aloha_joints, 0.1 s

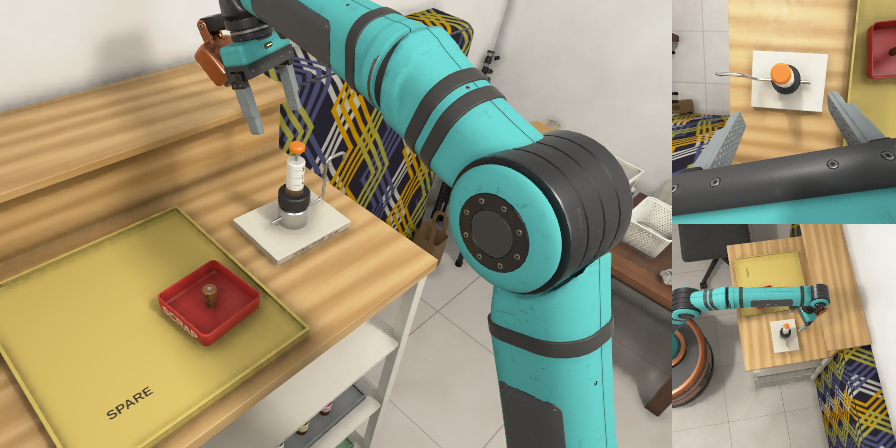R joints 23 23 66 -8 111 -24, 736 -322 1013, -37 1 -93, 2 100 0, 91. Camera 311 295 1438, 33 -68 -65, -86 -50 10
[0.404, 0.397, 1.155, -0.146, 1.934, -0.417, 0.82]

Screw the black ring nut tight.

done
